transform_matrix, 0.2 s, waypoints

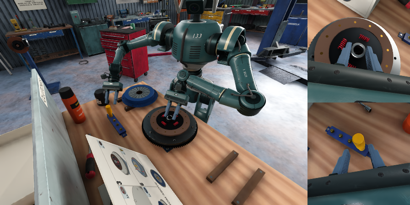R 530 -242 99, 60 36 -71, 50 -86 -1, 44. L 424 120 117, 71 12 -69, 15 -99 -1, 34. Base. Camera 843 418 593, -57 -55 -60, -66 75 -5
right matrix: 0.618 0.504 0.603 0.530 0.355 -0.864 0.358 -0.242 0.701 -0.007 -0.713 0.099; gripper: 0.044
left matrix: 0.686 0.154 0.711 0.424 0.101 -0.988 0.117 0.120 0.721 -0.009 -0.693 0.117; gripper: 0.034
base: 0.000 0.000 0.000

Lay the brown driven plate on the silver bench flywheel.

right matrix: 0.622 0.506 0.598 0.534 0.359 -0.863 0.356 -0.240 0.696 -0.007 -0.718 0.097
left matrix: 0.683 0.153 0.714 0.423 0.100 -0.988 0.116 0.118 0.723 -0.008 -0.690 0.117; gripper: 0.000
